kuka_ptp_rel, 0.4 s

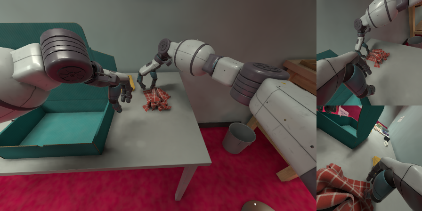R joints 116 20 -83 54 113 -68 -59, 919 -1 51, 0 1 -100, 6 100 1, 29, tips 21 33 153, 30 82 155, 5 82 155. L joints 109 52 -65 132 60 -85 55, 628 100 168, 1 0 -100, -94 35 -1, 39, tips 21 -28 153, 30 -88 155, 6 -88 155. Torso joints 333. Base. Head -5 42. Camera 248 -7 490, 74 -7 -67, -9 -100 0

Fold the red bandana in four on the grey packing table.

R: PTP_REL {A1 -1.13, A2 -1.43, A3 0.94, A4 -2.98, A5 0.40, A6 -2.34, A7 -5.21}
L: GRIP(39.3)
